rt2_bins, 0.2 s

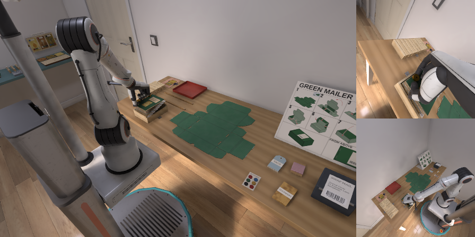R 410 317 88, 0 0 -100, 90 44 0, 15, tips 24 41 155, 24 92 157, 9 62 105, -14 57 94, -31 55 85. Base. Camera -175 -634 749, 55 58 -60, 67 -74 -10

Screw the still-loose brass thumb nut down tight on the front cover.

0 129 128 128 128 128 128 229 129 129 128 129 127 128 128 128 128 128 128 128 128 128 128 128 128 128
